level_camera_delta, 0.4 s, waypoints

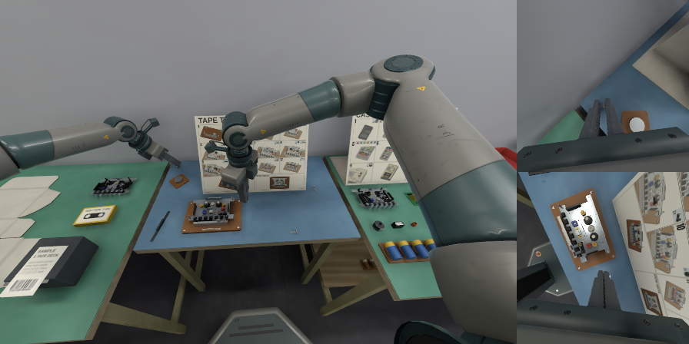R -48 474 357, 1 100 0, 42 0 91, 1. L -375 518 591, 26 88 39, 83 0 -55, 13. Base. Camera 557, 0 70 71, 100 0 0

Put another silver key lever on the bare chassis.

R407500446500451500499 L500500500500500500500 B500500500
